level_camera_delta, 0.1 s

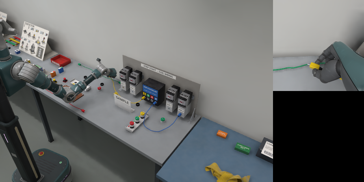R -245 1183 1773, -25 85 46, 87 -1 49, 3, tips 15 32 124, 16 57 125, 6 44 64, -10 42 57, -22 41 52. Base. Camera 1255, -1 61 80, 100 2 0

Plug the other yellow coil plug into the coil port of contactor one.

R510453503500519497497t503515495i502485494m500501499r500500500l500501499 B500500500
